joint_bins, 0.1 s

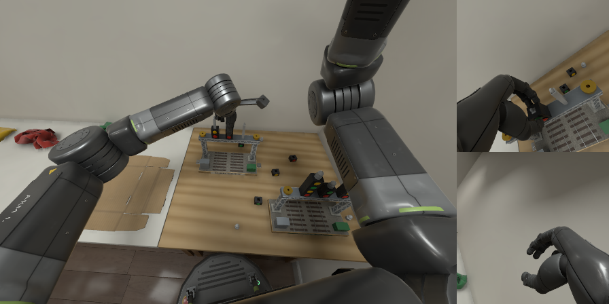R joints 97 14 -19 109 54 -94 31, 435 -35 627, 54 49 -68, 55 41 73, 31, tips 14 23 124, 24 70 125, 6 70 125, -10 40 66, -22 39 59. L joints 85 2 -76 81 47 -85 62, 539 -110 195, -1 0 -100, -97 23 1, 26, tips 15 -26 124, 24 -67 126, 7 -67 125, -10 -43 56, -22 -42 51. Torso joints 258. Base. Head -11 46. Camera 107 -17 583, 63 -13 -76, -19 -98 1

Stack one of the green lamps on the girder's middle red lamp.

128 128 128 128 128 128 128 84 128 128 128 128 128 128 128 128 128 128 128 128 128 128 128 131 128 131 128 131 125 127 92 128 130 128 128 126 128 128 126 128 128 127 129 128 128 129 128 128 128 128 128 128
